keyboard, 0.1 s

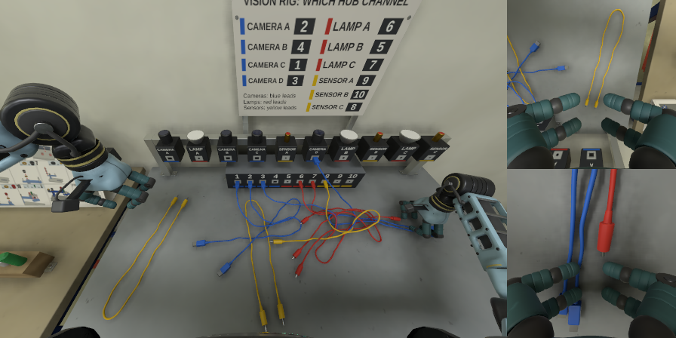R 565 580 272, 0 100 0, 0 0 100, 25, tips 19 -21 109, 19 20 109, -19 21 109, -19 -20 109. L -287 340 213, 0 100 -1, -100 0 0, 25, tips 19 21 109, 19 -21 109, -19 -21 109, -19 21 109. Base. Head 0 47. Camera 575, 0 73 68, 100 0 0

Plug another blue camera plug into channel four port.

R> d1 f2
